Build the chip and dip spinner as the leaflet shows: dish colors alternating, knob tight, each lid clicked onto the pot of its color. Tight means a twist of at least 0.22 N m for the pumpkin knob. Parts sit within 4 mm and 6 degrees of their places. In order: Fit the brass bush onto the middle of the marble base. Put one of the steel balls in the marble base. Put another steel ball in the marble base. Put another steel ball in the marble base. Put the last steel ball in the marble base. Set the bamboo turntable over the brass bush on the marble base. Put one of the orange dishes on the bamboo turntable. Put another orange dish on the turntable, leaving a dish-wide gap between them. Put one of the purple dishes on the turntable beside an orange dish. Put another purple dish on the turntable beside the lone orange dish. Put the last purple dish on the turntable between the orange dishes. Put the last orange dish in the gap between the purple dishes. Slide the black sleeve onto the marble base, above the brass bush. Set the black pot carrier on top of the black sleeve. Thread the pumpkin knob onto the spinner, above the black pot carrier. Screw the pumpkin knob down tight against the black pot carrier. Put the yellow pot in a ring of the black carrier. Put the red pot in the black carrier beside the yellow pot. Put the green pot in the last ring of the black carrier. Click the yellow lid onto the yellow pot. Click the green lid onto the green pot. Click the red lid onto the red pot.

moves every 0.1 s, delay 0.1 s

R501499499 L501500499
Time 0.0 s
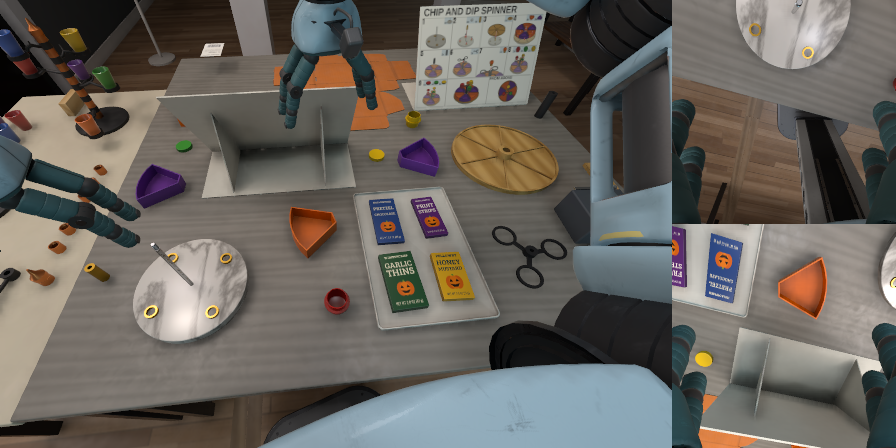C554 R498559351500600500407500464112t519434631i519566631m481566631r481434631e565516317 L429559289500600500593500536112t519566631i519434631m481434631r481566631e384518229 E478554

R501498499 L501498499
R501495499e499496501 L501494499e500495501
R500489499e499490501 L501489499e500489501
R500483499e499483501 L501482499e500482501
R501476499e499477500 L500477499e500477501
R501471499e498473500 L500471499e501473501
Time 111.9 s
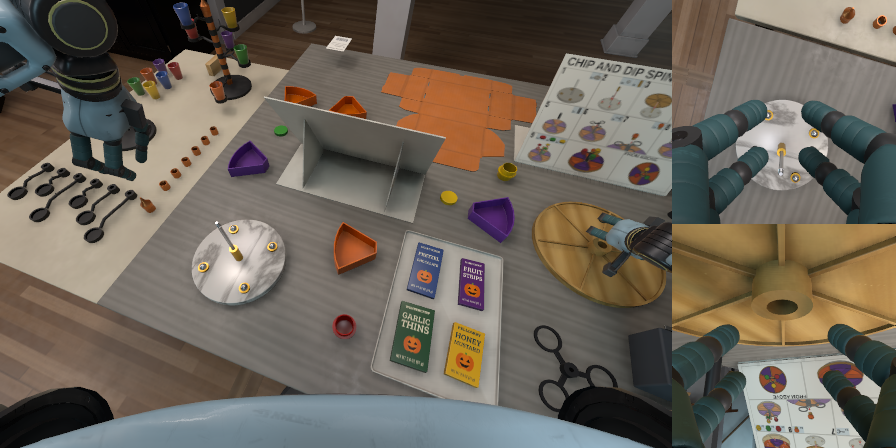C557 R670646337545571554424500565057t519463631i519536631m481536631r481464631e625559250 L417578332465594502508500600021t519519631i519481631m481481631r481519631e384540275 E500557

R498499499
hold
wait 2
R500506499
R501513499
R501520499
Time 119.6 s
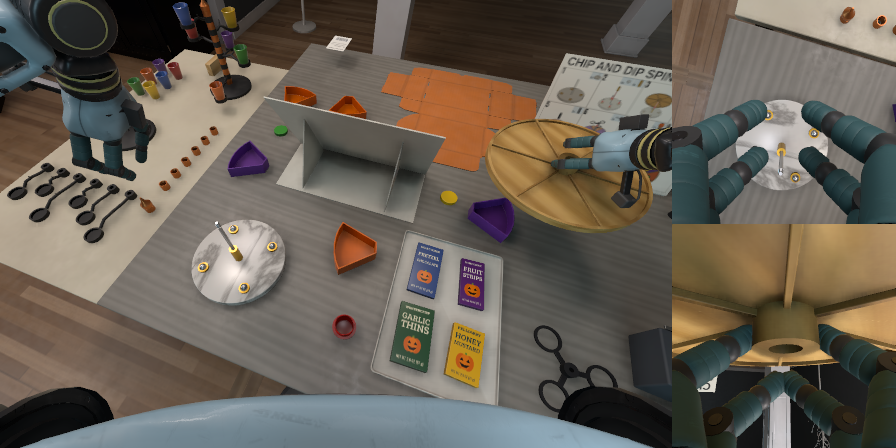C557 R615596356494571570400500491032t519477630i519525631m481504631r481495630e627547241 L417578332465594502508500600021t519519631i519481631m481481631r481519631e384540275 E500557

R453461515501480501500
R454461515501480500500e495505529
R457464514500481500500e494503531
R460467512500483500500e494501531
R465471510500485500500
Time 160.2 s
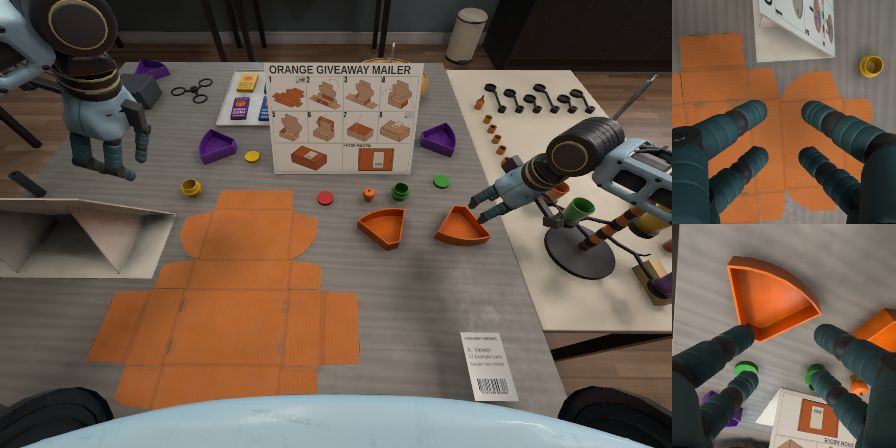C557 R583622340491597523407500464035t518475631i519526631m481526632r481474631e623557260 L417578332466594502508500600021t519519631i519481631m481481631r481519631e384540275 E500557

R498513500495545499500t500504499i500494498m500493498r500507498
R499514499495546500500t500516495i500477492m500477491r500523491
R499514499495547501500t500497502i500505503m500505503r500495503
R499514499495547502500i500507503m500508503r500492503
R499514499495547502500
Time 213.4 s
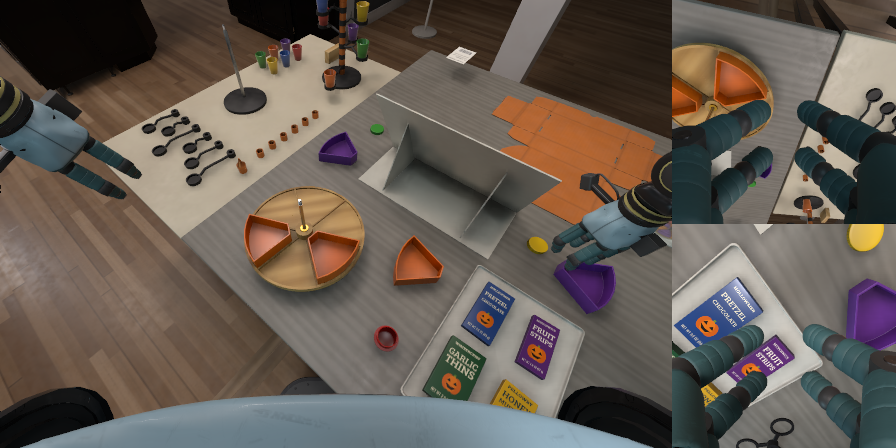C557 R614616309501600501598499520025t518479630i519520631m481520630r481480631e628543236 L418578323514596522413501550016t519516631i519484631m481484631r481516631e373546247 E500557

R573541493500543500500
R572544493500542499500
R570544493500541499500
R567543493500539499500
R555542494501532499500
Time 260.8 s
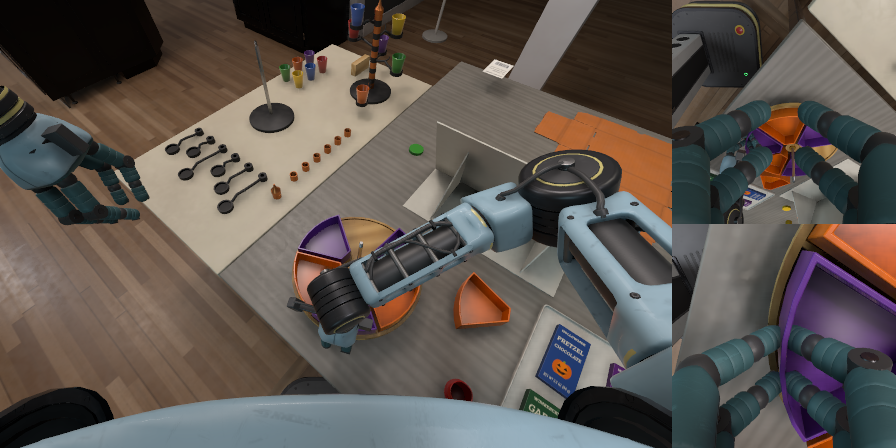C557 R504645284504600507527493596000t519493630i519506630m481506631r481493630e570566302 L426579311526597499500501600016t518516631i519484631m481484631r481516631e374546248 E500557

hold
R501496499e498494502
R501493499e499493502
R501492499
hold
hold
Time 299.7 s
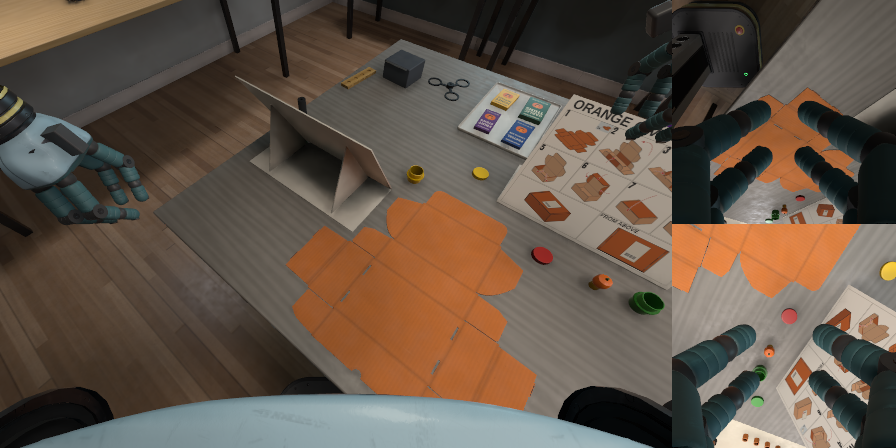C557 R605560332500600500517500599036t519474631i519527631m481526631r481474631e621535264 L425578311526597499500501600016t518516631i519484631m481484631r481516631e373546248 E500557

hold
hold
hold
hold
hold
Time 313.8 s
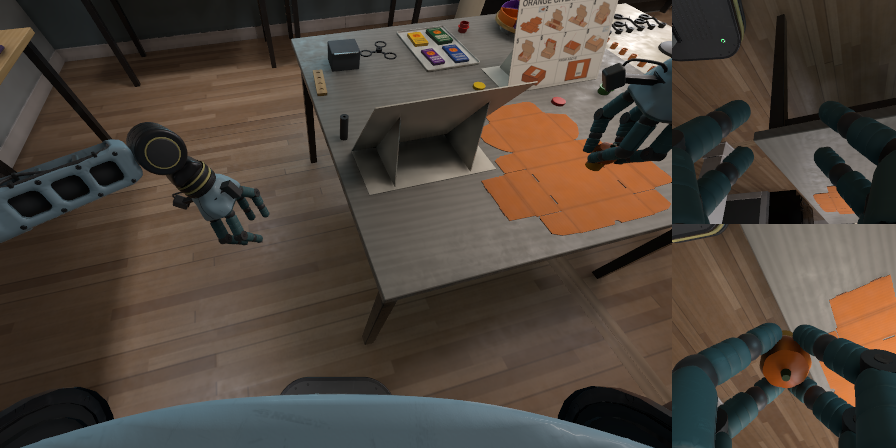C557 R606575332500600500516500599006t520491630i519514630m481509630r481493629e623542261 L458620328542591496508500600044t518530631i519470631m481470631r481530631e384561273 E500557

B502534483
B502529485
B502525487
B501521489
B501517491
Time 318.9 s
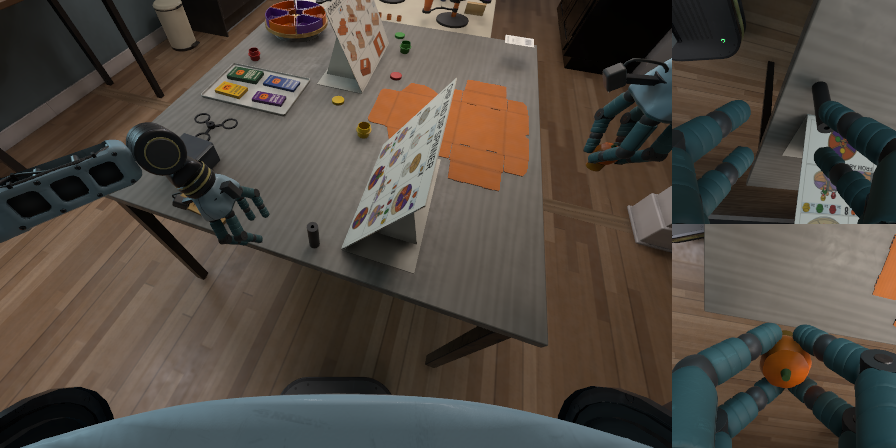C557 R606575332500600500516500599006t520491630i519514630m481509630r481493629e623542261 L458620328542591496508500600044t518530631i519470631m481470631r481530631e384561273 E500557

hold
hold
hold
hold
L511504505
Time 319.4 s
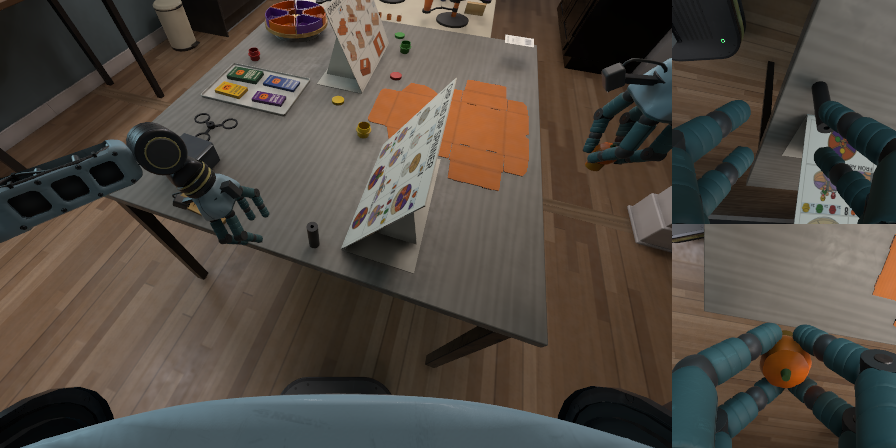C557 R606575332500600500516500599006t520491630i519514630m481509630r481493629e623542261 L458620328542591496508500600044t518530631i519470631m481470631r481530631e384561273 E500557

L523510512
L538518521
L548522527
L553525529
L551527527
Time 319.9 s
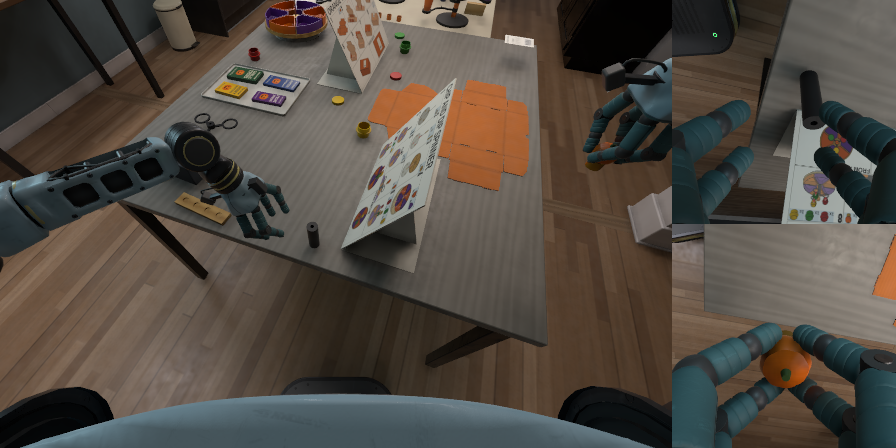C557 R606575332500600500516500599006t520491630i519514630m481509630r481493629e623542261 L470626335542591496508501600044t518530631i519470631m481470631r481530631e391565281 E500557

L537529519
L521529510
L508522503
hold
hold
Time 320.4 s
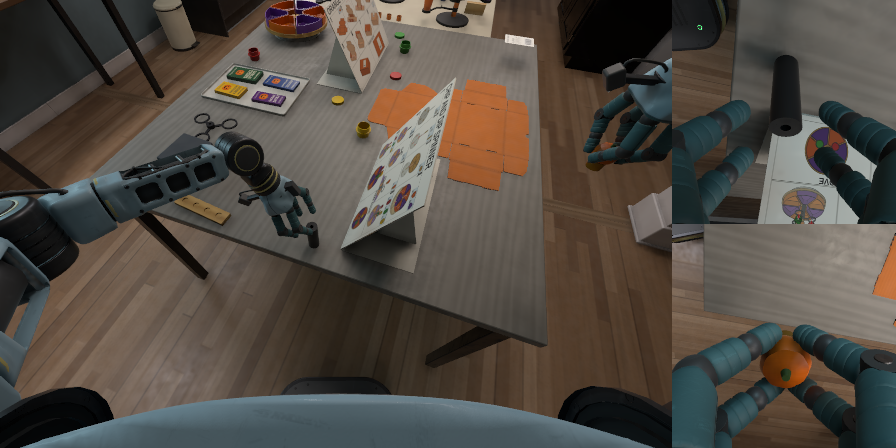C557 R606575332500600500516500599006t520491630i519514630m481509630r481493629e623542260 L481636341542591496508501600044t518530631i519470631m481470631r481530631e404572290 E500557

hold
hold
L499510500e504501502
L499521501
L499529500
L499530500
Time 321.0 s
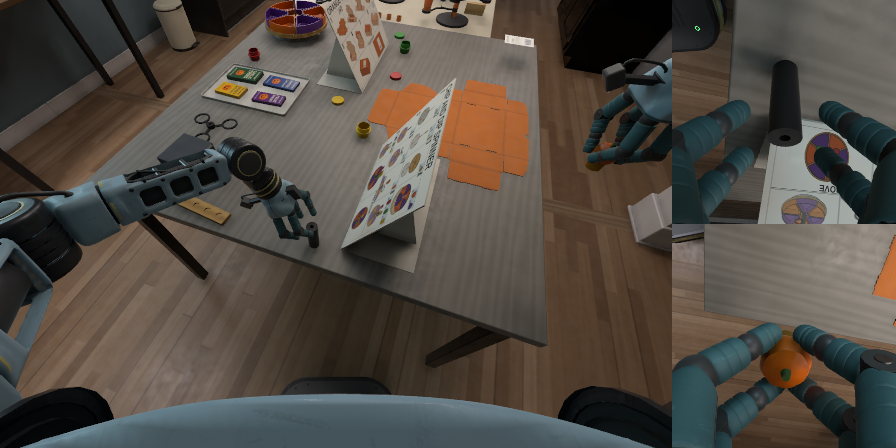C557 R606575332500600500516500599006t520491630i519514630m481509630r481493629e623542261 L482640342542591496508500600044t518530631i519470631m481470631r481530631e406573290 E500557

L499522499
hold
hold
hold
hold
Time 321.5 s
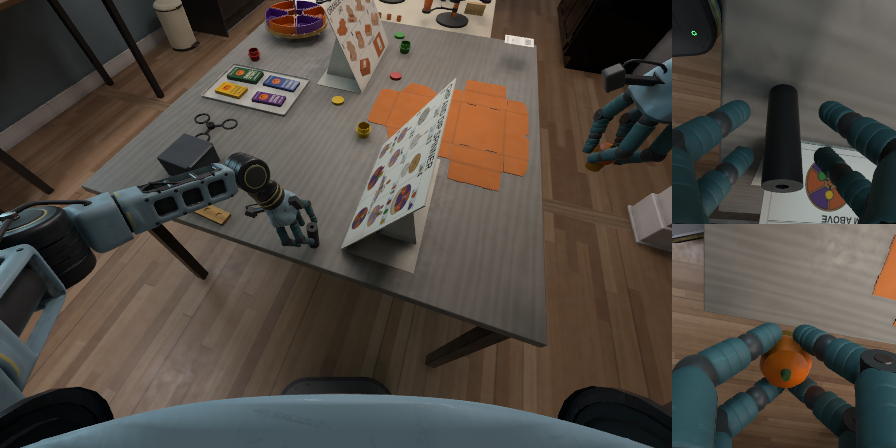C557 R606576332500600500516500599006t520491630i519514630m481509630r481493629e623542260 L482648342542591496508500600044t518530631i519470631m481470631r481530631e408576290 E500557

Lm500507500r500492500
Lm500512500r500488500
Lm500512500r500488500
Lm500512499r500488499
Lm500512499r500487499
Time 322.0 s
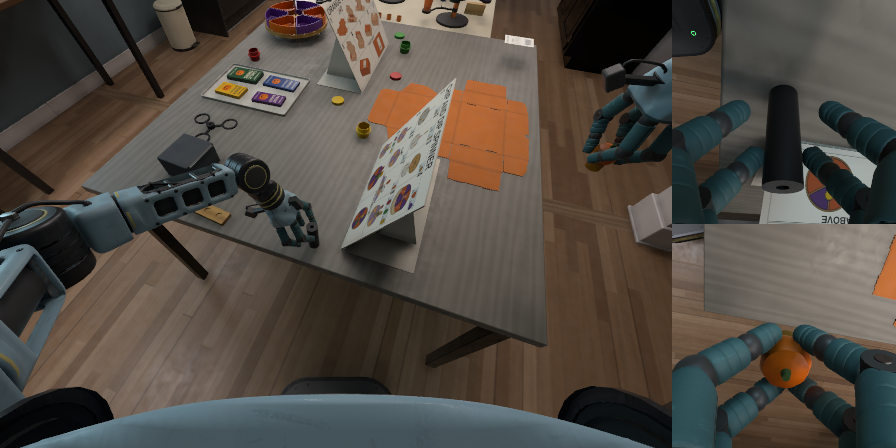C557 R606576332500600500516500599006t520491630i519514630m481509630r481493629e623542260 L482648342542591496508500600044t518530631i519470631m481480631r481520631e408576290 E500557

Lm500512498r500487498
Lm500513498r500486497
Lm500514497r500486496
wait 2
L500488499
L499475499
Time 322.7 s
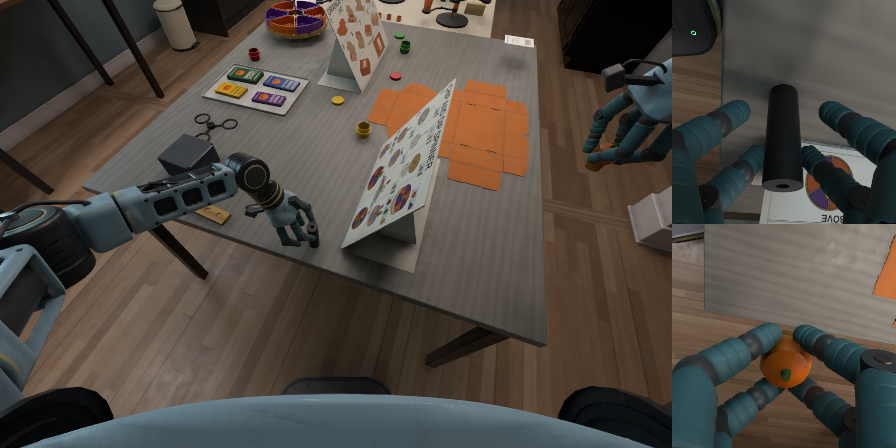C557 R606576332500600500516500599006t520491630i519514630m481509630r481493629e623542261 L481648342542591496508500600044t518530631i519470631m481481633r481518633e408576290 E500557

L494460498501497500500
L485454495500492500500
L464460491500481500500e461478479
L442472487499470500500e449477464
L426482484500461500500
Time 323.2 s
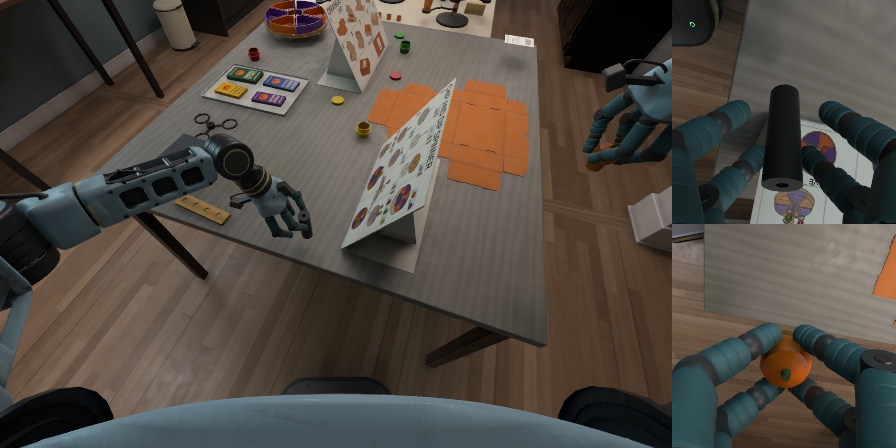C557 R606576332500600500516500599006t520491630i519514630m481509630r481493629e623542260 L475633341542591502496499600044t518530631i519470631m481481633r481518633e400571288 E500557

L420487482499457500500
L419488481499456500500
L419488481499456499500
L421489482500457500500
L426490483500459500500
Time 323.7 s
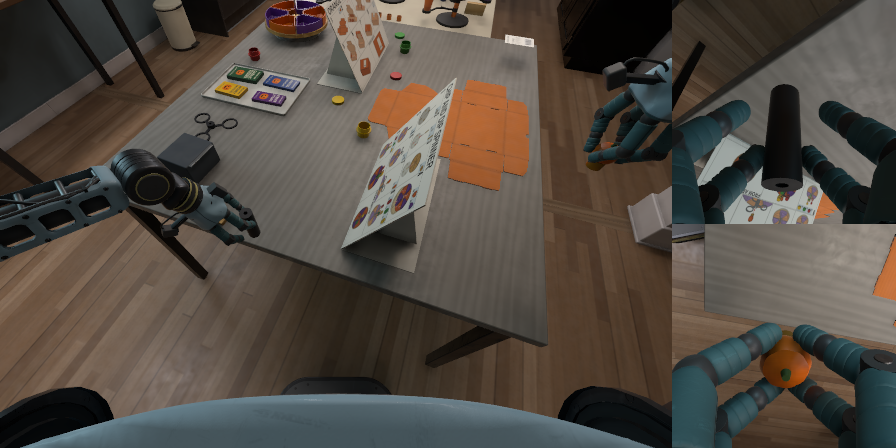C557 R606575332500600500516500599006t520491630i519514630m481509630r481493629e623542261 L445628335534591525442500581044t518530631i519470631m481481633r481518633e380561266 E500557

L437491485500465500500
L451493488499473500500
L469495492499483500500
hold
L494499498
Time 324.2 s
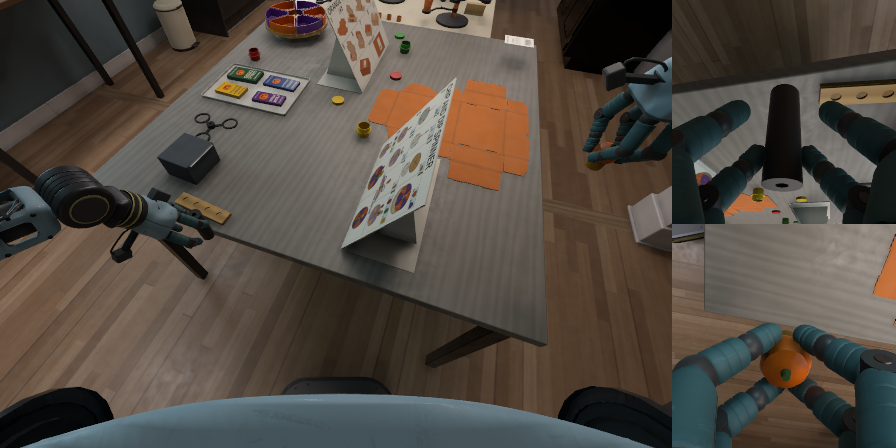C557 R606575333500600500516500599006t520491630i519514630m481509630r481493629e623542261 L423625331522591536414500552044t518530631i519470631m481481633r481518633e374553248 E500557

hold
hold
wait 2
B500503499
B500507497
B500511495
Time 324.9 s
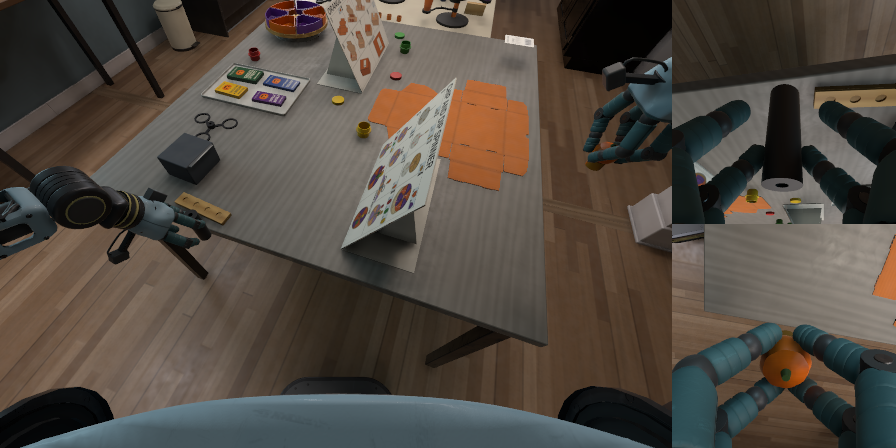C557 R606575333500600500516500599006t520491630i519514630m481509630r481493629e623542261 L422625330521591536414500550044t518530631i519470631m481481633r481518633e373552248 E500557

B500514494
B500518493
B500522492
B500526490
B500529488
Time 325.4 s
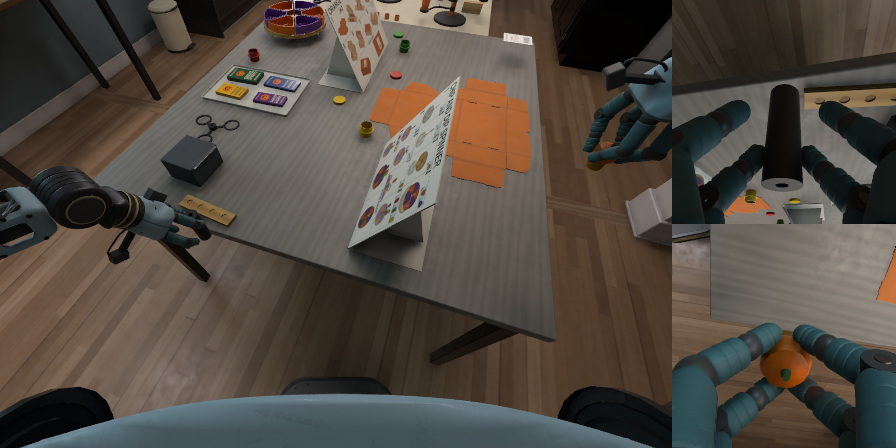C557 R606575333500600500516500599006t520491630i519514630m481509630r481493629e623542261 L422625331521591536414500550044t518530631i519470631m481481633r481518633e373552248 E500557

B500532487
B500536486
B500539485
B500542483
B500545482
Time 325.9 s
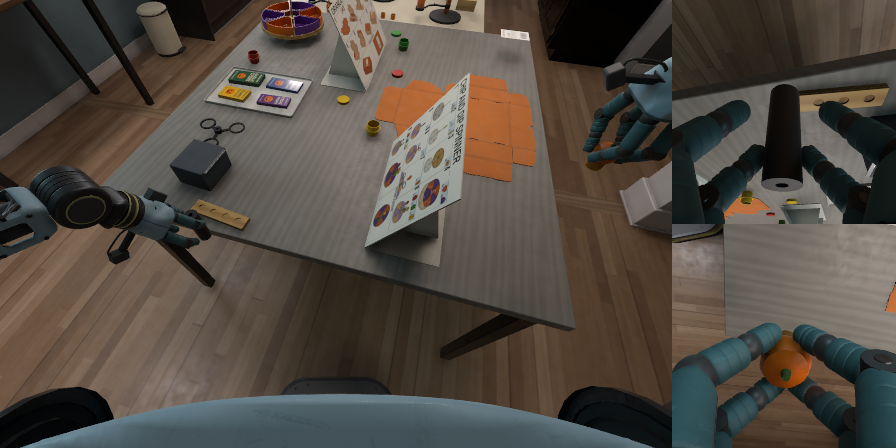C557 R606575333500600500516500599006t520491630i519514630m481509630r481493629e623542261 L422625331521591536414500550044t518530631i519470631m481481633r481518633e373552248 E500557

B500549480
B500551479
B500554478
B500557478
B500560476
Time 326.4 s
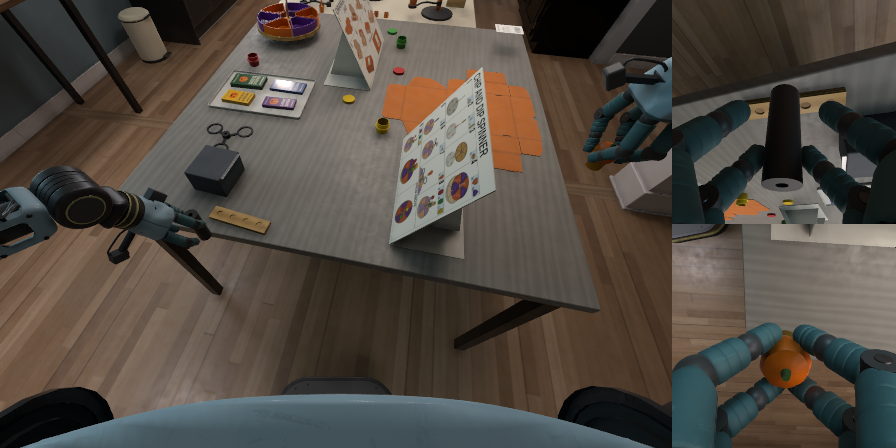C557 R606575333500600500516500599006t520491630i519514630m481509630r481493629e623542261 L422625331521591536414500550044t518530631i519470631m481481633r481518633e373552248 E500557

B501561475
B501564474
B501566474
B501568473
B501569472
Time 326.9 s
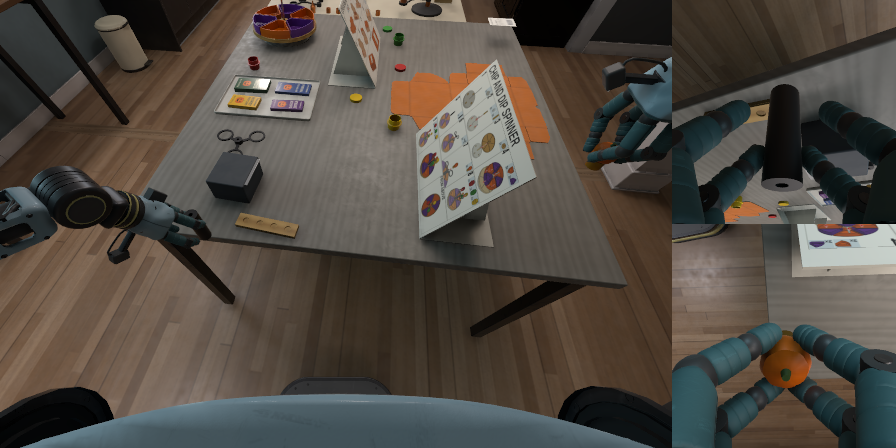C557 R606575333500600500516500599006t520491630i519514630m481509630r481493629e623542261 L422625331521591536414500550044t518530631i519470631m481481633r481518633e373552248 E500557

B501571471
B501573471
B501574471
B500575470
B501576470
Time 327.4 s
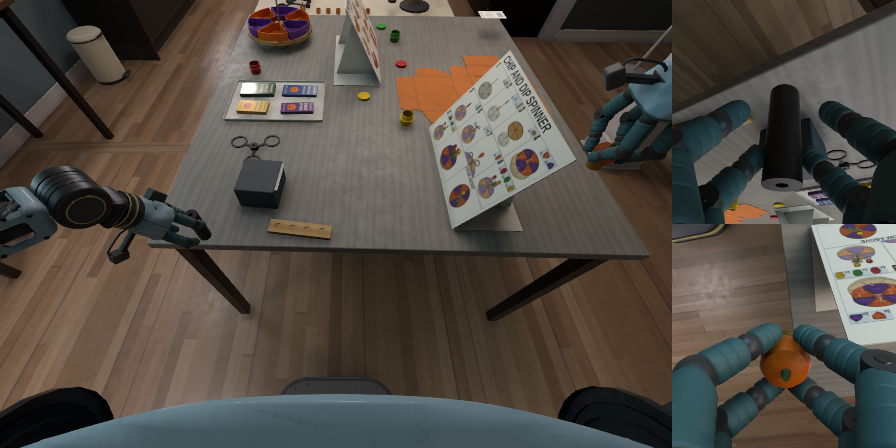C557 R606575333500600500516500599006t520491630i519514630m481509630r481493629e623542261 L422625331521591536414500550044t518530631i519470631m481481633r481518633e373552248 E500557

B501577469
B501577469
B501578469
B501578469
B501578469
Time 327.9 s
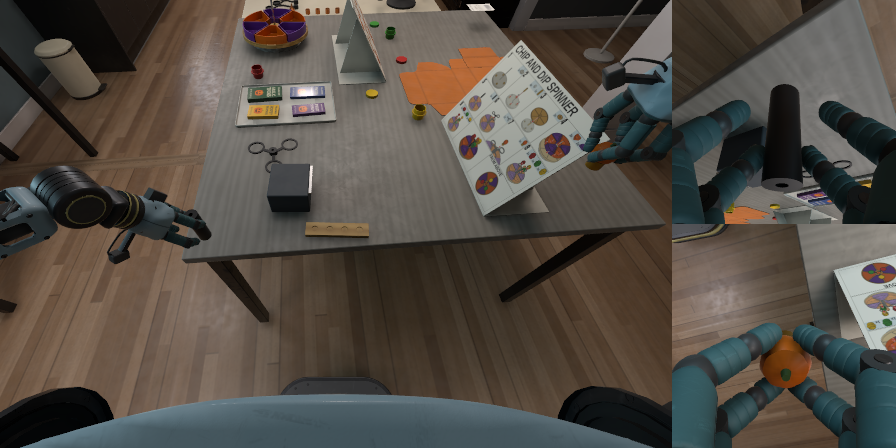C557 R606575333500600500516500599006t520491630i519514630m481509630r481493629e623542261 L422625331521591536414500550044t518530631i519470631m481481633r481518633e373553248 E500557

B501578469
B501578469
B501577469
B501576469
B502575470
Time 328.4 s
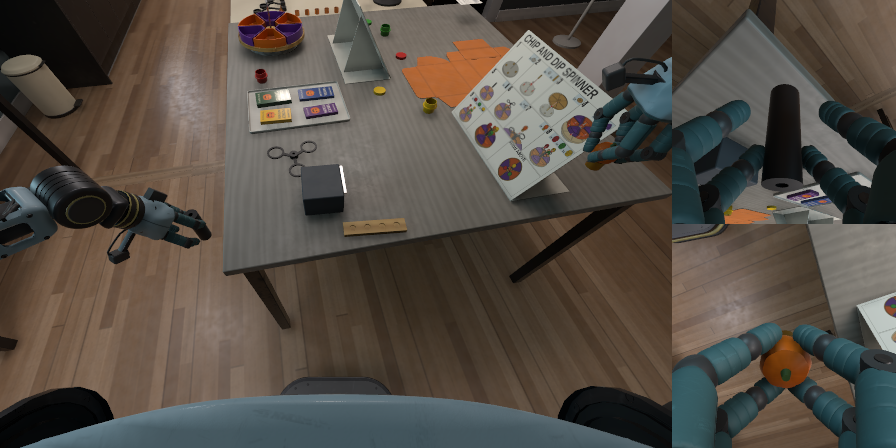C557 R606575333500600500516500599006t520491630i519514630m481509630r481493629e623542261 L422625331521591536414500550044t518530631i519470631m481481633r481518633e374553248 E500557

B501574470
B501573471
B501572471
L500499499 B501570472
B501568472
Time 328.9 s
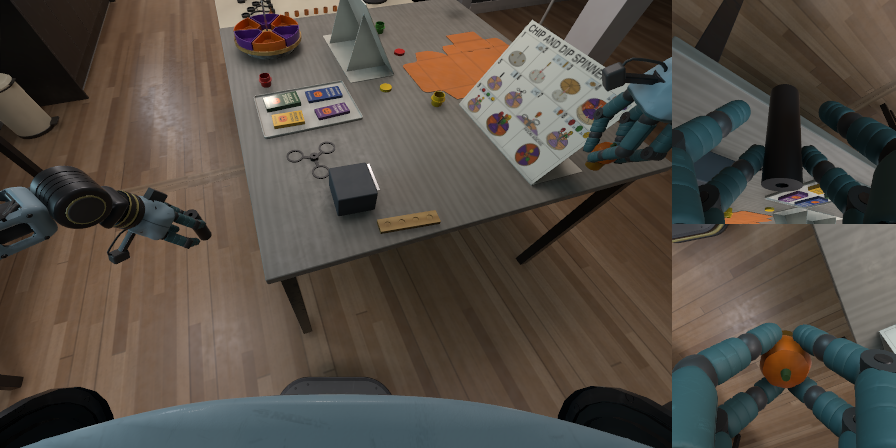C557 R606575333500600500516500599006t520491630i519514630m481509630r481493629e623542261 L422625331521591536414500550044t518530631i519470631m481481633r481518633e373552248 E500557

B501567473
B501565474
B500562475
B500559476
B500557477
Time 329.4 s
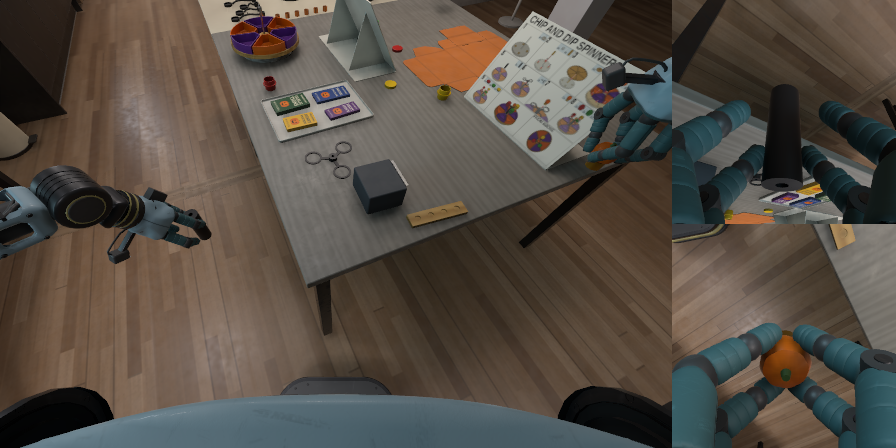C557 R606575333500600500516500599006t520491630i519514630m481509630r481493629e624542261 L422625331521591536414500550044t518530631i519470631m481481633r481518633e374553248 E500557

B500555479
B500552480
B501549480
B501546481
B500543483
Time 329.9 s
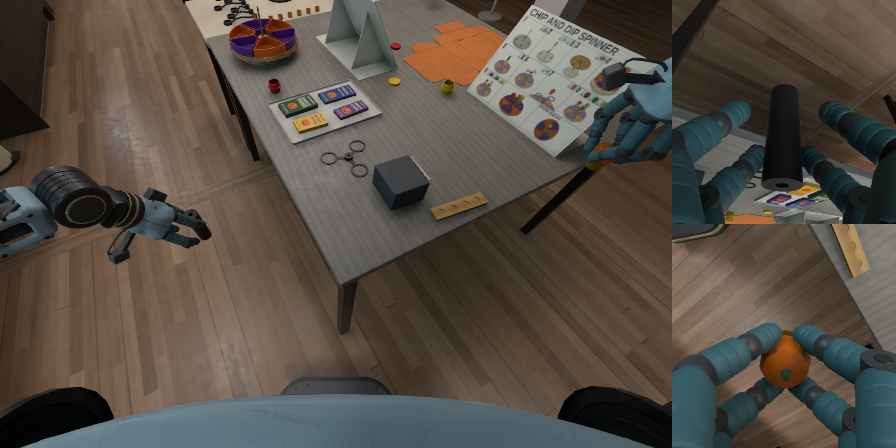C557 R606575333500600500516500599006t520491630i519514630m481509630r481493629e624542261 L422625331521591536414500550044t518530631i519470631m481481633r481518633e374553248 E500557

B500540484
B500537485
B500533487
B499530488
B500526489
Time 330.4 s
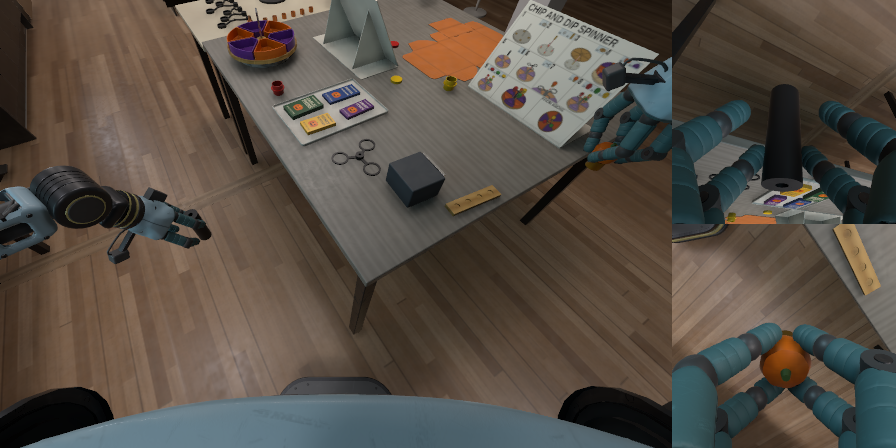C557 R606575333500600500516500599006t520491630i519514630m481509630r481493629e624542261 L422625331521591536414500550044t518530631i519470631m481481633r481518633e374552248 E500557

B500523491
B500519493
B500515494
B500511495
B500508497
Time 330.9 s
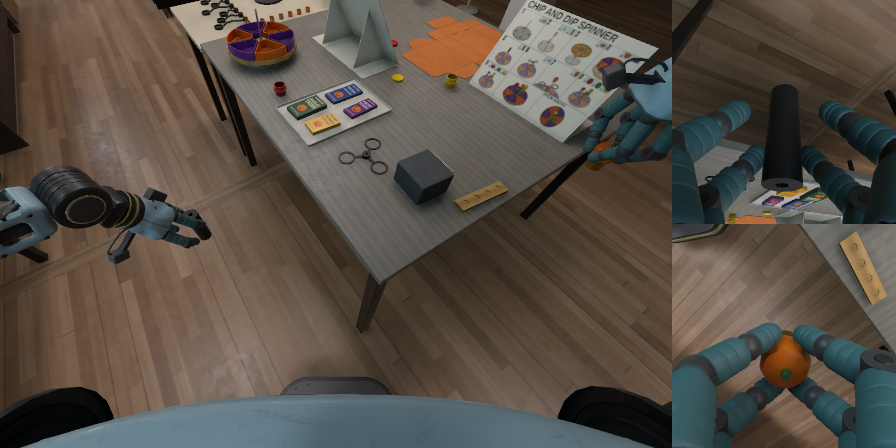C557 R606575333500600500516500599006t520491630i519514630m481509630r481493629e624542261 L422625331521591536414500550044t518530631i519470631m481481633r481518633e374552248 E500557

hold
hold
hold
hold
hold
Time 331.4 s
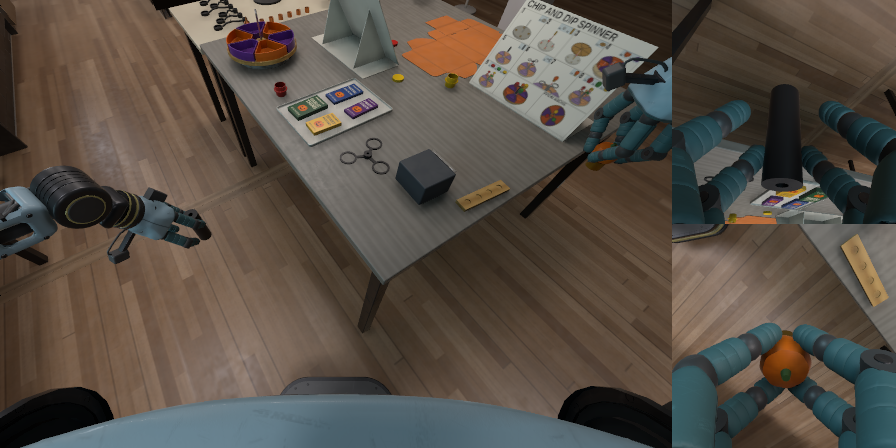C557 R606575333500600500516500599006t520491630i519514630m481509630r481493629e623542261 L422625331521591536414500550044t518530631i519470631m481481633r481518633e373552248 E500557

hold
hold
B502503497
B505508492
B509514487
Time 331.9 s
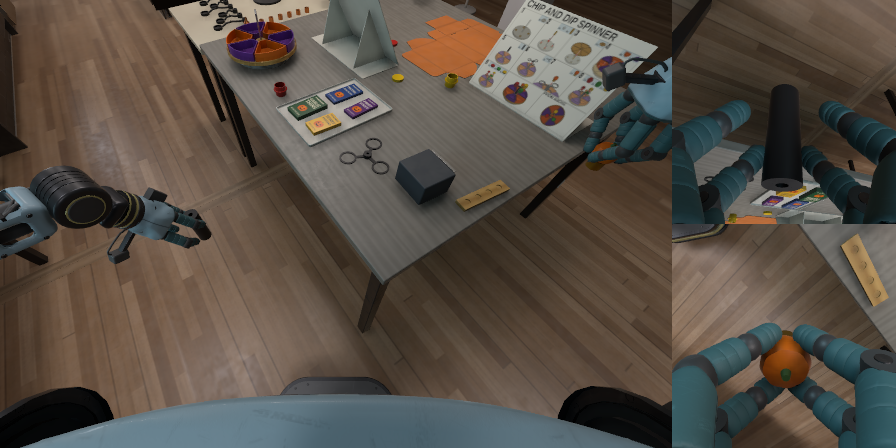C557 R606575333500600500516500599006t520491630i519514630m481509630r481493629e623542261 L422625331521591536414500550044t518530631i519470631m481481633r481518633e373552248 E500557

B513520482
B517525477
B520530472
B523535467
B527540462
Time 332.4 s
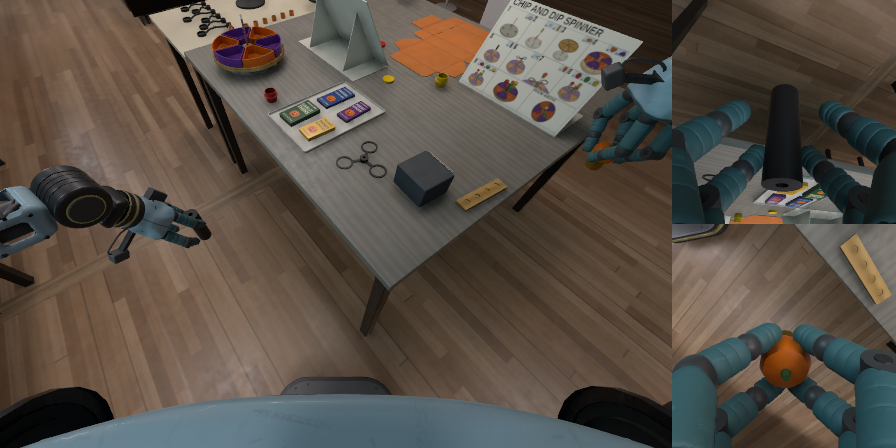C557 R606575333500600500516500599006t520491630i519514630m481509630r481493629e623542261 L422625331521591536414500550044t518530631i519470631m481481633r481518633e373553248 E500557

B530544458
B533547455
B536551451
B538554448
B540557445
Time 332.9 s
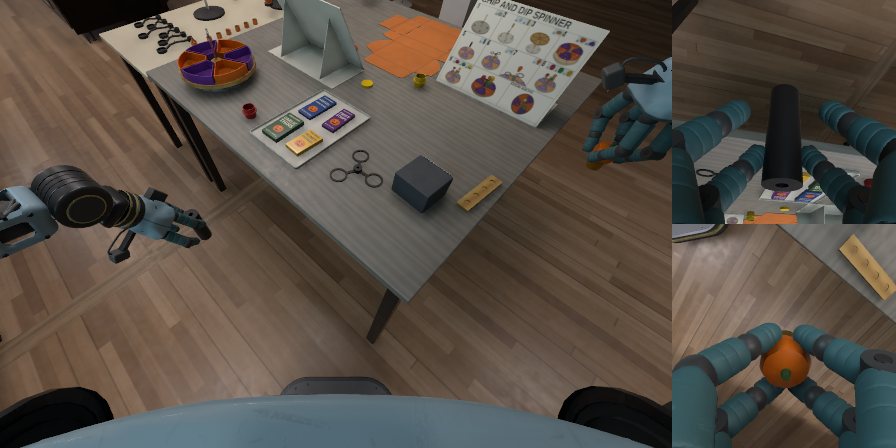C557 R606575333500600500516500599006t520491630i519514630m481509630r481493629e623542262 L422625331521591536414500550044t518530631i519470631m481481633r481518633e373553248 E500557

B542559444
B543561442
B544562440
B545563439
B545563439
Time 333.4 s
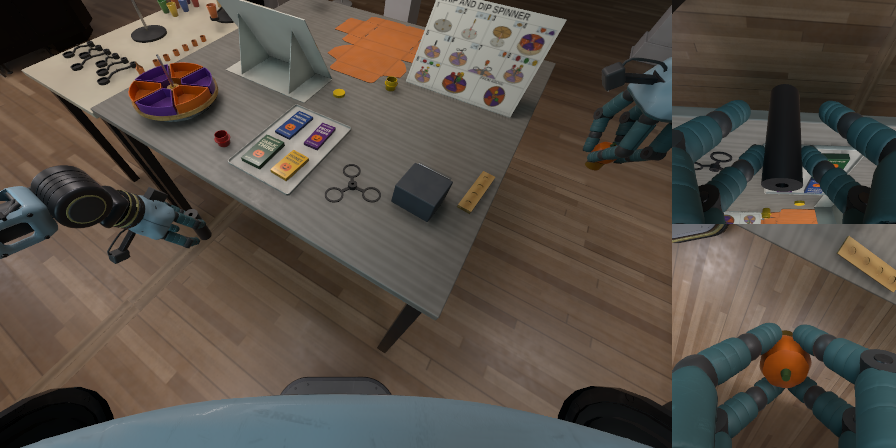C557 R606575333500600500516500599006t520491630i519514630m481509630r481493629e623542261 L422625331521591536414500550044t518530631i519470631m481481633r481518633e374553248 E500557

B545563439
B545562440
B544561441
B542559443
B540557445
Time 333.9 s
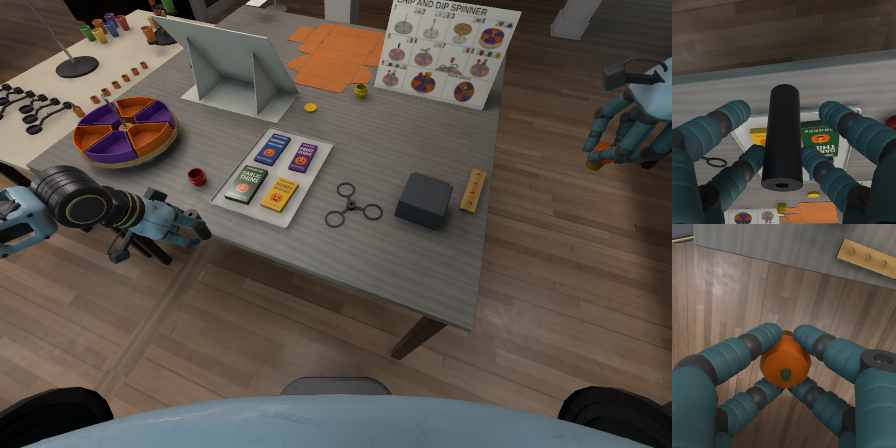C557 R606575333500600500516500599006t520491630i519514630m481509630r481493629e624542261 L422625331521591536414500550044t518530631i519470631m481481633r481518633e374553248 E500557

B539555447
B537552450
B534549453
B531545457
B528541461
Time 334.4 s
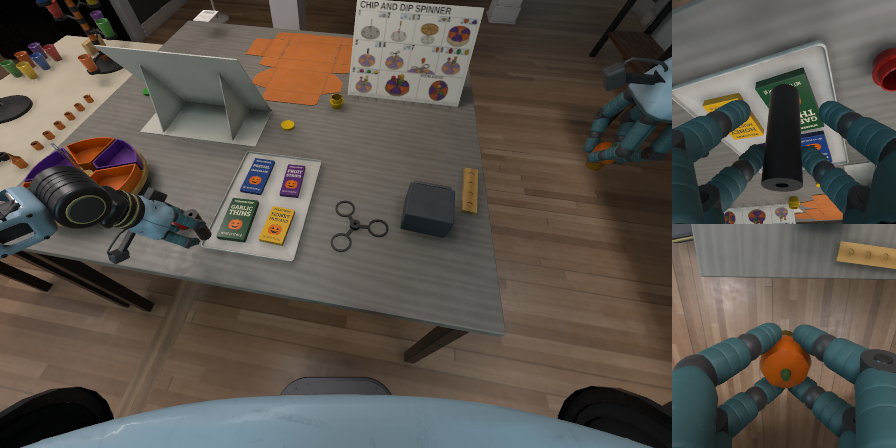C557 R606575333500600500516500599006t520491630i519514630m481509630r481493629e624542261 L422625331521591536414500550044t518530631i519470631m481481633r481518633e374552247 E500557

B525537466
B521532470
B517527475
B514521480
B511516485
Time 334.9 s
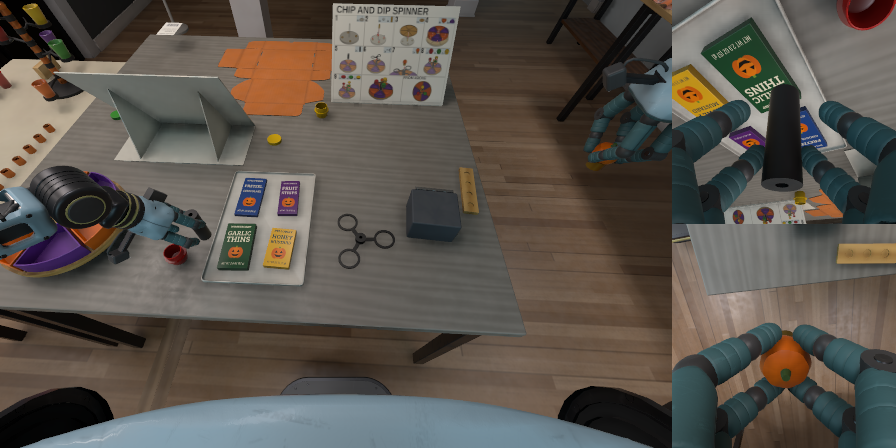C557 R606575332500600500516500599006t520491630i519514630m481509630r481493629e624542260 L423625330521591536414500551044t518530631i519470631m481481633r481518633e374552247 E500557

B507510490
hold
hold
hold
L486494500500498500500
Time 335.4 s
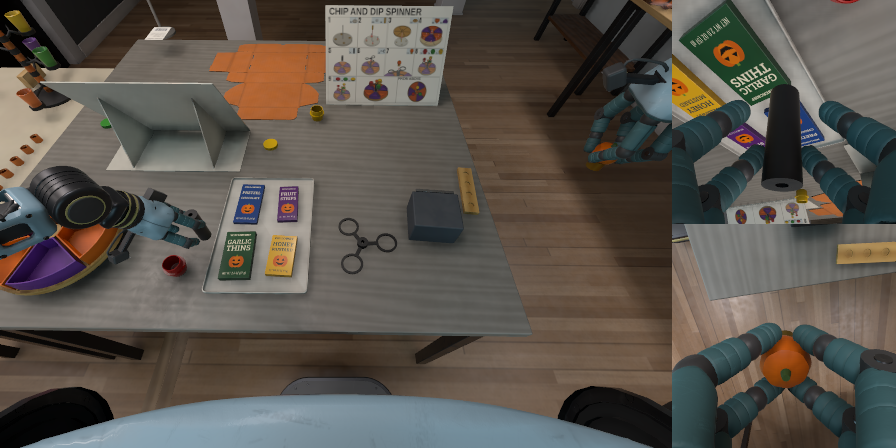C557 R606575332500600500516500599006t520491630i519514630m481509630r481493629e624542260 L422625330521591536414500551044t518530631i519470631m481481633r481518633e374552247 E500557

L469490502500495500500
L449484503500492500500
L436479502500490500500
L428476502500488500500
L424474503500488499500
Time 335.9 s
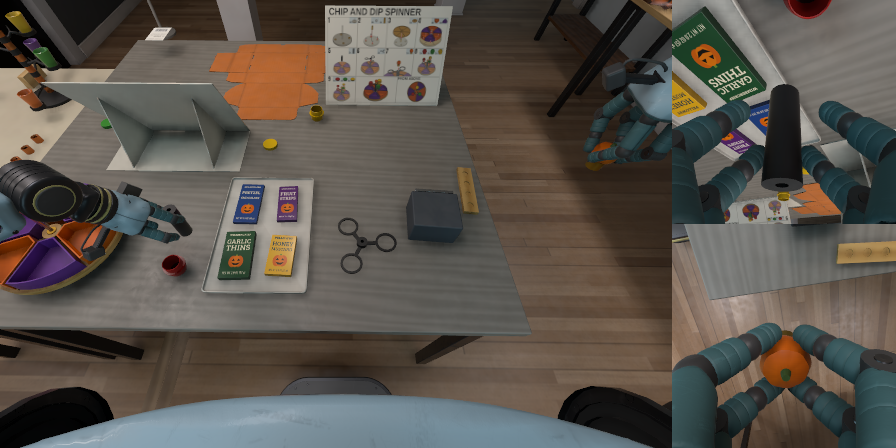C557 R606575332500600500516500599006t520491630i519514630m481509630r481493629e623542261 L410621331519591537410500545044t518530631i519470631m481481633r481518633e373549242 E500557

L422474504500487499500
L421473504500487500500
L421474503500487500500
L422473503500487500500
L422473503501487500500
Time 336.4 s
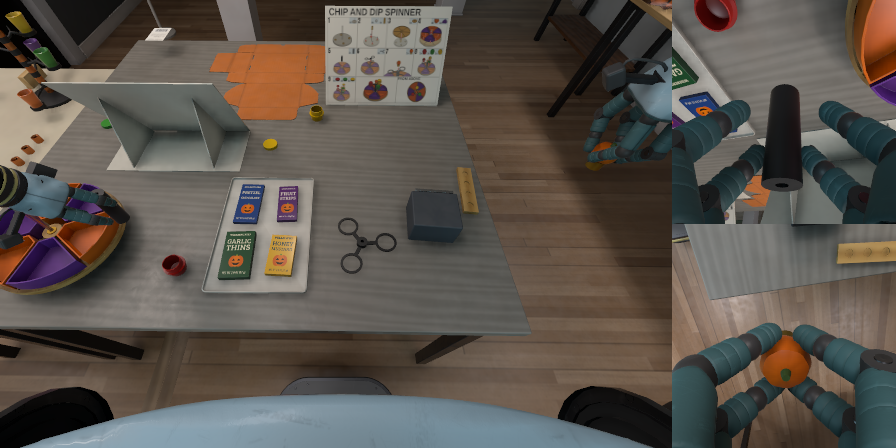C557 R606575333500600500516500599006t520491630i519514630m481509630r481493629e623542261 L379611333513591539404502529044t518530631i519470631m481481633r481518633e373545237 E500557

L422473504501487501500
L422474503500487501500
L422474503500487501500
L424475503500488501500
L430479503500488501500
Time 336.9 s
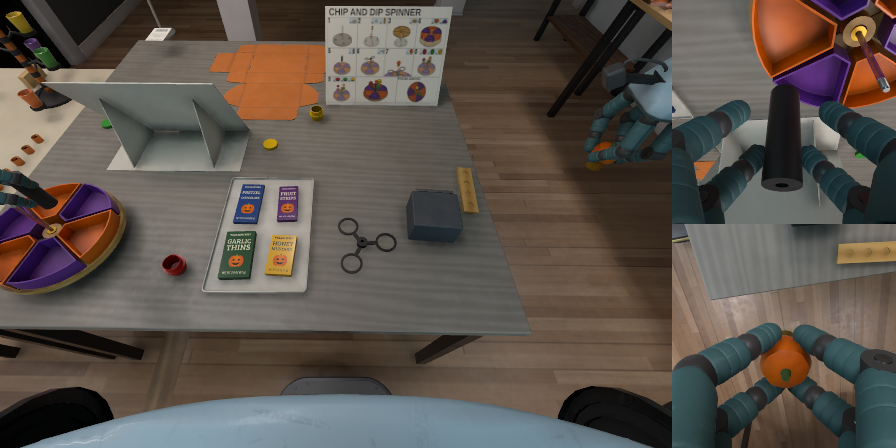C557 R606575333500600500516500599006t520491630i519514630m481509630r481493629e624542261 L348600335507591541401502512044t518530631i519470631m481481634r481518633e373547242 E500557

L449495502500491500500
L470511501
L487515500500497501500
L495511499
hold
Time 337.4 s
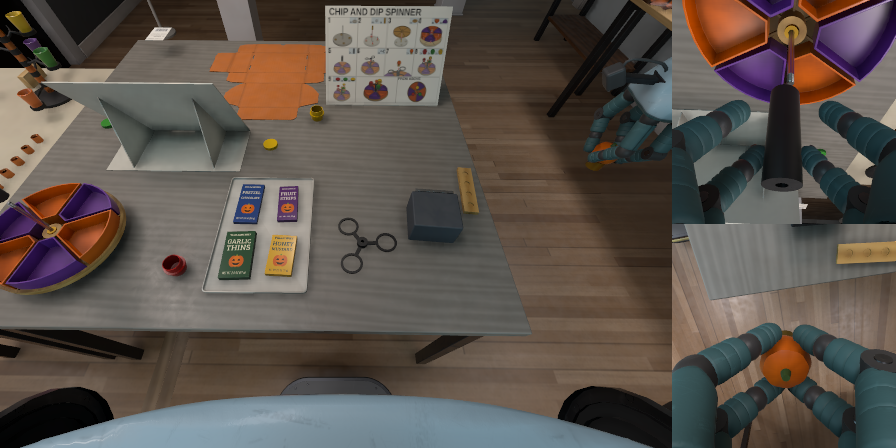C557 R606575332500600500516500599006t520491630i519514630m481509630r481493629e624542261 L328599336504591542400503501044t518530631i519470631m481481634r481518633e375551254 E500557

hold
hold
hold
hold
hold
L502499499
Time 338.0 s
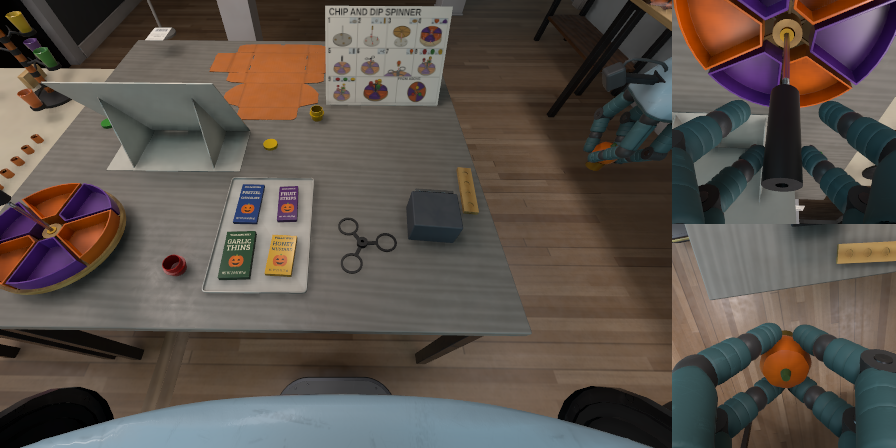C557 R606575332500600500516500599006t520491630i519514630m481509630r481493629e624542261 L327600337502591542400502501044t518530631i519470631m481481634r481518633e375551254 E500557

hold
hold
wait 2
L500501499
L499503498501500500500
hold
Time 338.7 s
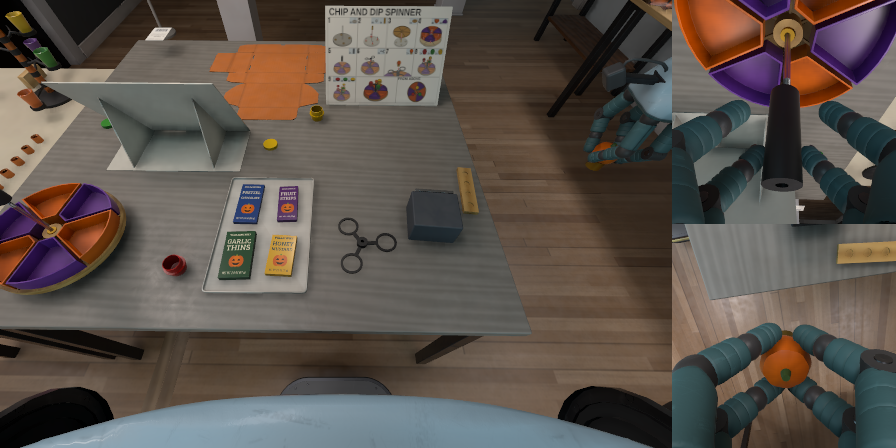C557 R606575332500600500516500599006t520491630i519514630m481509630r481493629e624542261 L328600337502591542400502501044t518530631i519470631m481481634r481518633e375551254 E500557

hold
hold
hold
L501500498
L500502497
L500504497
